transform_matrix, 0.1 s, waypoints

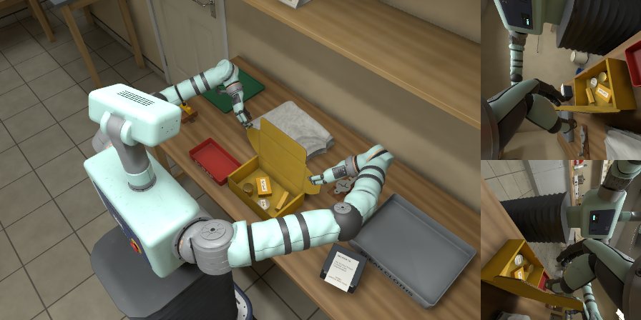R 493 -191 276, 7 62 -78, -96 26 12, 38, tips 13 14 105, 18 65 105, 3 65 105. L 513 173 253, 30 -48 -82, 70 70 -16, 38, tips 13 -14 105, 17 -65 105, 3 -65 105. Base. Camera -132 -576 1269, 38 49 -78, 75 -66 -4
right matrix: -0.276 -0.958 0.073 0.493 -0.741 0.260 0.619 -0.191 -0.613 0.116 -0.782 0.276; gripper: 0.038; thumb: 0.013 0.014 0.105; index: 0.018 0.065 0.105; middle: 0.003 0.065 0.105
left matrix: -0.653 0.697 0.296 0.513 0.527 0.699 -0.483 0.173 -0.544 -0.160 -0.824 0.253; gripper: 0.038; thumb: 0.013 -0.014 0.105; index: 0.017 -0.065 0.105; middle: 0.003 -0.065 0.105
base: 0.000 0.000 0.000

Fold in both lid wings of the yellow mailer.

right matrix: -0.453 -0.871 0.192 0.504 -0.667 0.474 0.575 -0.178 -0.591 0.132 -0.796 0.264; thumb: 0.013 0.014 0.104; index: 0.018 0.064 0.105; middle: 0.003 0.064 0.104
left matrix: -0.629 0.720 0.292 0.514 0.549 0.678 -0.489 0.170 -0.551 -0.147 -0.822 0.252; index: 0.018 -0.065 0.105
base: 0.000 -0.001 0.001
